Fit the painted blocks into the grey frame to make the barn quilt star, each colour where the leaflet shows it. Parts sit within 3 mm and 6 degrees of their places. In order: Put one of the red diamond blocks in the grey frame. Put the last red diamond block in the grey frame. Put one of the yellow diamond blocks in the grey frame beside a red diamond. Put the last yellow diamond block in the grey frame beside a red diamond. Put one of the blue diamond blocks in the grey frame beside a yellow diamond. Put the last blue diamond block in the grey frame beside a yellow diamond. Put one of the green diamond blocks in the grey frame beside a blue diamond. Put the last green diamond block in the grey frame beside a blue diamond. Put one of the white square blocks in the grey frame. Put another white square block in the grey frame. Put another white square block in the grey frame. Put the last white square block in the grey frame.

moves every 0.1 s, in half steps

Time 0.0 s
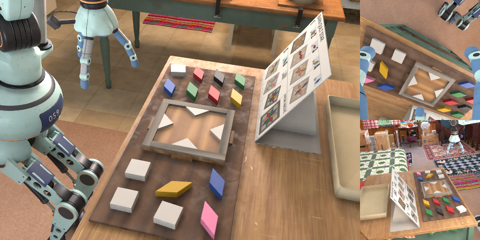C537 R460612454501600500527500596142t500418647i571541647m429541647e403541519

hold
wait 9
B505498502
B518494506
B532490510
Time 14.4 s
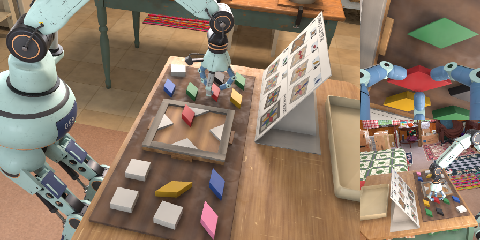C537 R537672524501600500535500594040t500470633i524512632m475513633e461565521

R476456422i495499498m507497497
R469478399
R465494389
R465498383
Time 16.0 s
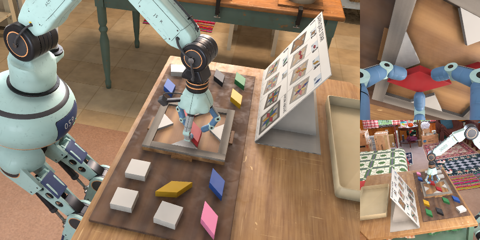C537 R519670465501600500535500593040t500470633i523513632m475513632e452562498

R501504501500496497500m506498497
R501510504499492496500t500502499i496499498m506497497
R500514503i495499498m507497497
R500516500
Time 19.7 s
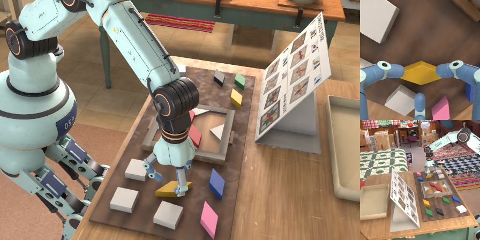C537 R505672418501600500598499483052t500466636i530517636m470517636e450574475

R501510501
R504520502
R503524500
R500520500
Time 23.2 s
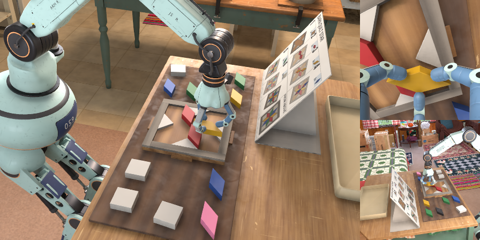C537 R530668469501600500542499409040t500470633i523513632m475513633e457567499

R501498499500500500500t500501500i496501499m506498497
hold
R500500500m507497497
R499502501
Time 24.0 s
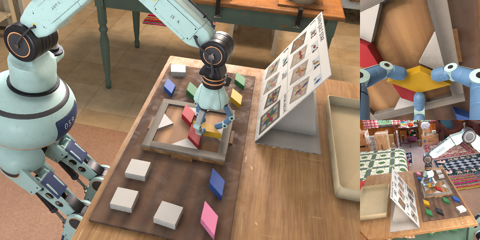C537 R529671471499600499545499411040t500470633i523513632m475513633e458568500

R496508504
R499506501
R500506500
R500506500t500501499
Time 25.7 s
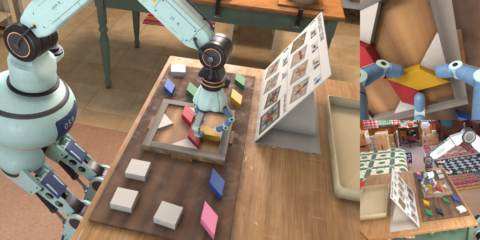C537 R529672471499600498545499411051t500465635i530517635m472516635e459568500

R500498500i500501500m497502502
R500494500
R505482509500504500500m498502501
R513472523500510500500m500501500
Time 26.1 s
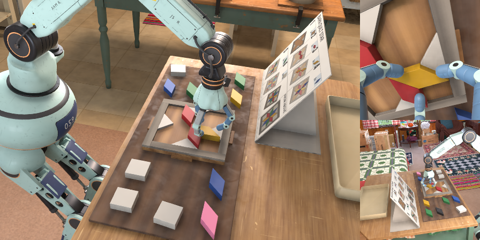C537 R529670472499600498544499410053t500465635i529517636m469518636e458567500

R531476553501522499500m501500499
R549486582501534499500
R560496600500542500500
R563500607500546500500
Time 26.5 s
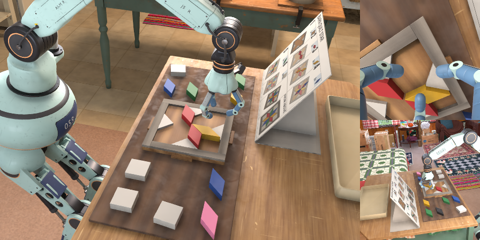C537 R539667488499600499522499402053t500465635i529517636m470518635e462569507

R562502605501548499500
R562502605500550497500
R557506599500548497500
R552512588501544499500
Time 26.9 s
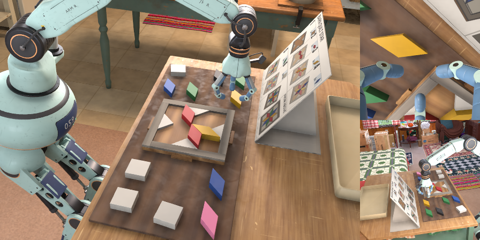C537 R552667511499600499485499401053t500465635i529517636m470518635e470577516

R536522562501538499500
R519528534501530499500
R509518513500516497500
hold
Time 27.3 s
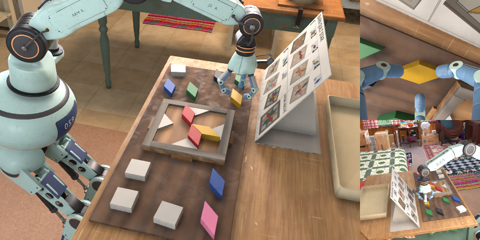C537 R557672520500600500464500407053t500465635i529517636m470518635e475584520

R500500500501500499500
hold
hold
R500510500
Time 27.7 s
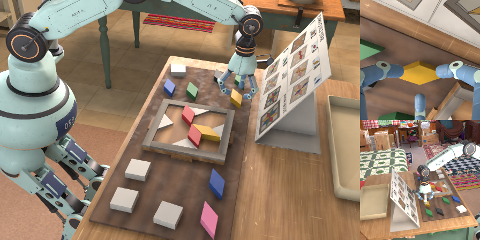C537 R557672520500600500464500407053t500465635i529517636m470518635e474583520

R501520501
R501522501
R501518501
R500512500
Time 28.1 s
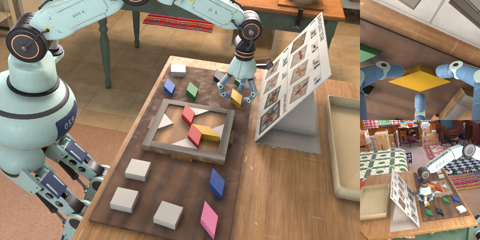C537 R558676520500600500464500407053t500465635i529517636m470518635e476585520

hold
hold
hold
Rt500505497i496497497m504497497
hold
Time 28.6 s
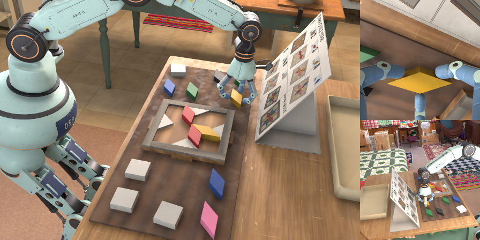C537 R558677520500600500464500407049t500468634i528516634m472516634e476585520

Rm504497498
Rt500502499i497498499m503498499
Rt500501500i495497500m505497500
Rt500501500
Rt500498501i499500499m501499499
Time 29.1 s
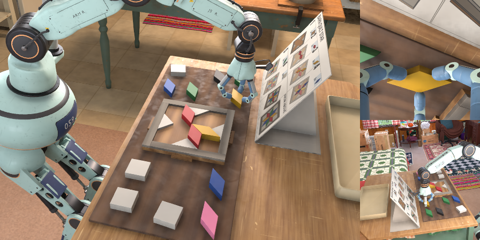C537 R558677520500600500464500407041t500470633i525513634m475514633e476585520

Rt500501500i496499497m504498497
Rt500503499i493497496m507497496
hold
R500488500
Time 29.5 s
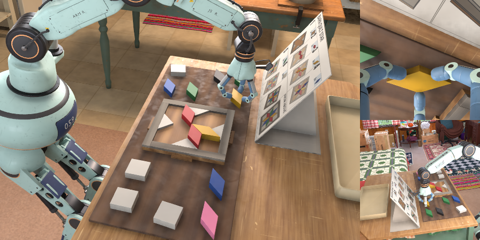C537 R558677520500600500464500407041t500470633i524512632m476513632e476585520

R500470500
R486454491500496500500
R462446475500486500500m507496497
R436454458500476500500i494499498
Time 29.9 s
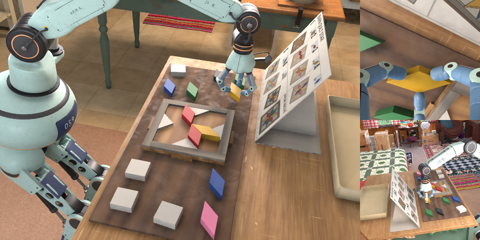C537 R555670519500600500467500406040t500470633i524512632m476514632e471578519

R414474443500468500500
R403490437500462500500
R402498435500460503500
R402500435500458503500
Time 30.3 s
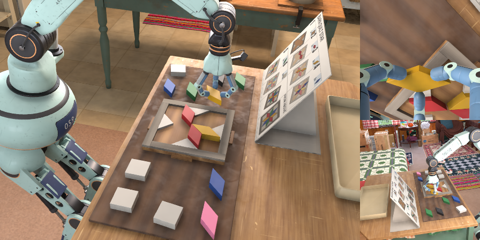C537 R534665504501600500496500400040t500470633i523512632m475513633e457562514

R404500435499458501500i494500497
R406500437499458501500
R414502443499460501500
R433508455499466501500i495500498
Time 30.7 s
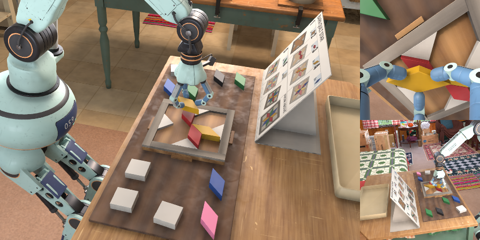C537 R513665491502600500527499404040t500470633i523512632m475513633e444553510

R454516469500472503500m508497496
R475516484500482503500
R492508494t500502499i496500499m507497497
Rt500501499i497501499m506498497
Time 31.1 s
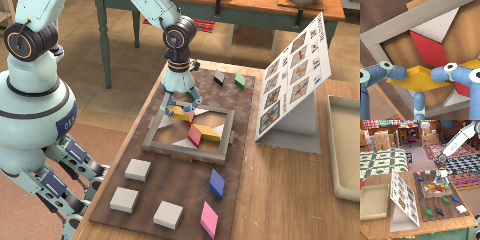C537 R507668486501600500541500409040t500470633i523512632m475513633e442552509

hold
Rm506497497
R501504501499498501500
R504512502498494504500
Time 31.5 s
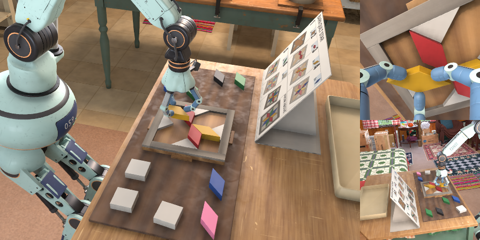C537 R507668486500600499541499409040t500470633i523513632m475514633e442552509

R507516499500494506500
R509514495
R506510495
R503506497
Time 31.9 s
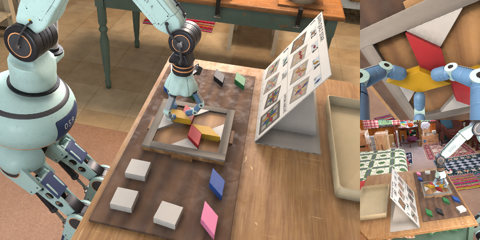C537 R508671486497600499544500410040t500470633i523513632m475513633e446554508

R500506500i497501499
R500508500
R500508500
Rm507497496
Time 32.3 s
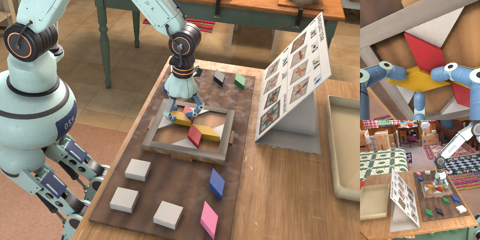C537 R508673486498600499543500410040t500470633i523513632m475513633e446555507

Rt500502500i496500499m507496496
Rt500502499i495500498m508496495
Rt500503499
Rt500501499i497500499m504498498
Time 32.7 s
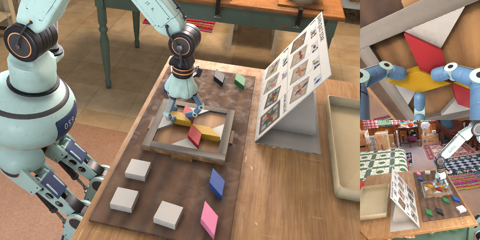C537 R508673486498600499543500410040t500470633i523513632m475514632e446555507

Rt500500499i500501500m500500501
Rt500498500i502501500m498501500
Rt500495502i504502500m496502501
Ri506503503m495503503
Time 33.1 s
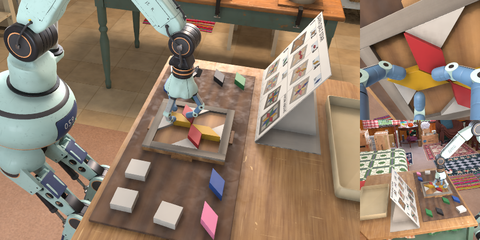C537 R508673486498600499543500410042t500469633i524513632m475514633e446555507

Rt500497502i505503503
Rt500500501i504503503m498502502
Ri504503503
Rt500501500i504503503
Ri505504503
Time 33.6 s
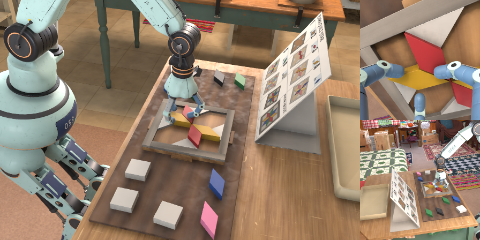C537 R508672486498600499543500410050t500466635i528515634m470517636e446555507

R500500500t500499500
R500498500i505504503
R498490507i505504503
R496476520500498500500
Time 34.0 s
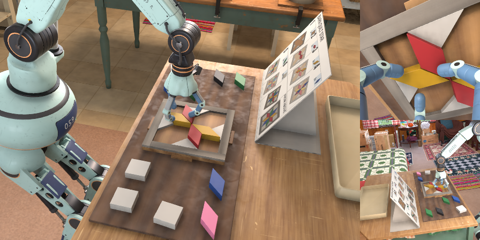C537 R508671486498600499543500410054t500465635i531519637m470517636e445554508

R492472551500494500500i500500499
R482482588500490500500i498498498
R478492614501486499500i497498498
R476498626501484499500
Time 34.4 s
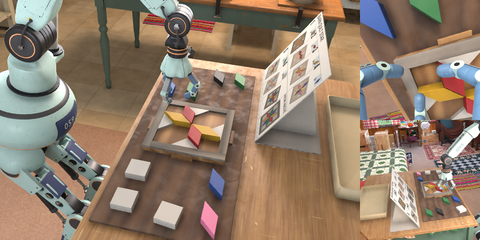C537 R504667507499600499551500414054t500465635i531518636m470517636e439549515

R476502626501484499500
R476506620501484499500
R482514597503486497500
R487526563504488499500
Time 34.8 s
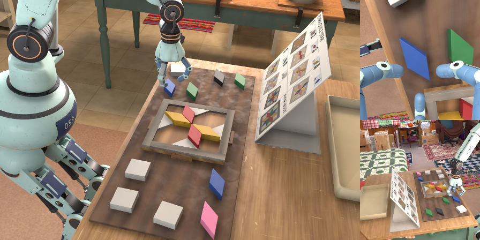C537 R499669531501600499561499420053t500465635i530518635m470517636e436547522

R493526531503492500500
R499514511
hold
hold
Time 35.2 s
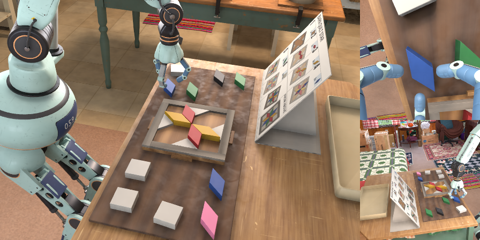C537 R499672533501600500562499422053t500465635i530518635m470517636e438548523

R500510500
R501520501501500501500
R503524500
R501520499
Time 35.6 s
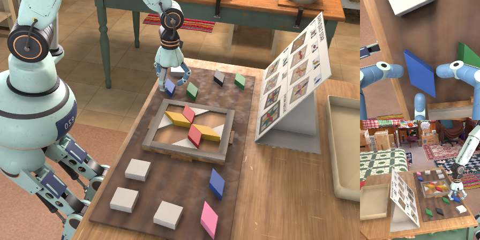C537 R499675533500600500563500422053t500465635i530518635m470517636e441550524

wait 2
R500500500
hold
Rt500504498i495497497m504498497
Rt500505497
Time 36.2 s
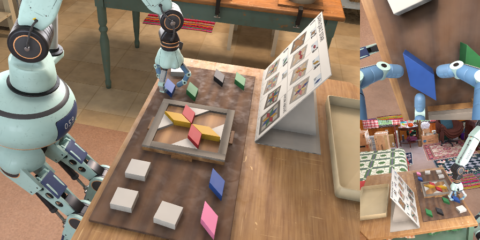C537 R499677533500600500563500422052t500466635i529517635m471517635e441550524

Rt500504498
Rt500502499i497498499m503498499
Rt500501500i496497500m505497500
Rt500502500i496497500
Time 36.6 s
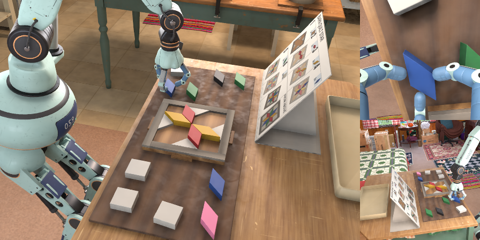C537 R499677533500600500562500422042t500470633i524514633m475514633e441550524

Rt500497501i499500500m501500500
Rt500499500i497499498m503499498
Rt500502499i494497496m506497496
Rt500504498i493496496m507496496
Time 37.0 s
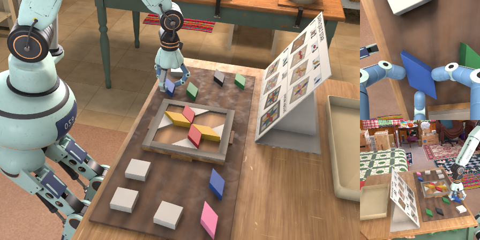C537 R499677533500600500562500422041t500468633i524513633m476513633e441550524

R500498500
R500484500m506498497
R500468497500496500500t500504499
R501454486500486500500
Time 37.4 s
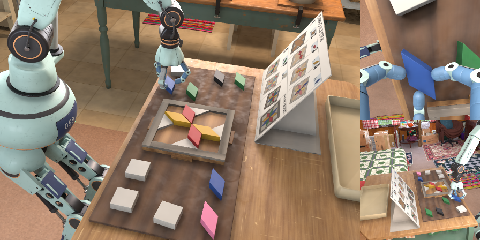C537 R499674533500600500563500422041t500469633i524513632m476512632e439549523

R503448465500474500500
R505460437500460500500m507499497
R508478413500448500500
R510492403499438501500
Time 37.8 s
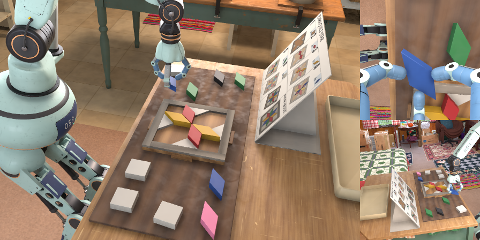C537 R500665523501600501580500440041t500469633i524513633m476512632e434546519

R508498401499430501500
R510500400499426501500
R507500400497424500500
R507502400499424499500
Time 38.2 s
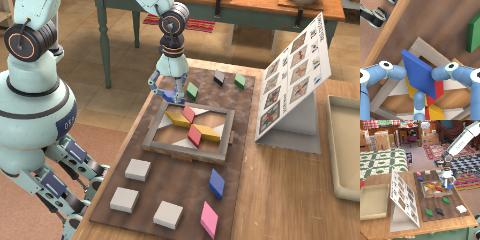C537 R502664498500600501600500496040t500469633i524513633m476512632e436548513

R508502404499426499500m507500497
R509504414497432500500
R505508428497438500500
R503514449499448501500
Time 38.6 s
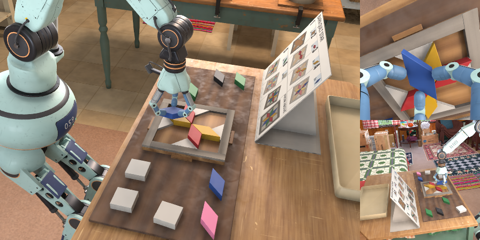C537 R504665479501600500588499547040t500470633i525513633m477513632e440551506

R503516470500460500500
R502512487499478499500
hold
hold
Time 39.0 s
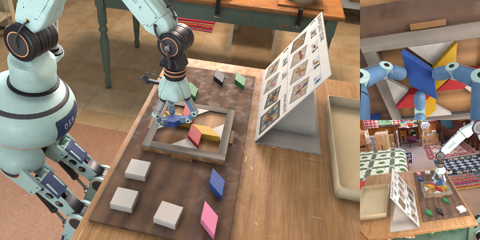C537 R504668475501600500578499563040t500470633i525514633m477513632e441552504

hold
Rt500503498i492497496m506500498
R500504497
R502514496500504497500
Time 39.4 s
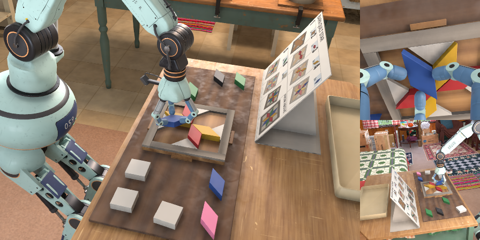C537 R504668475501600500578499562040t500470633i525514633m477513632e442552504

R503518497500506497500
R507516499
R508512500
R504508502
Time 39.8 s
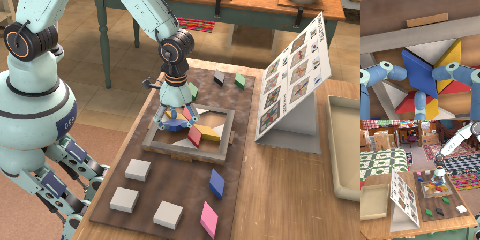C537 R506672474502600500580498560040t500470633i525514633m477514632e444554503

R501504501
R500506500
hold
R500502500
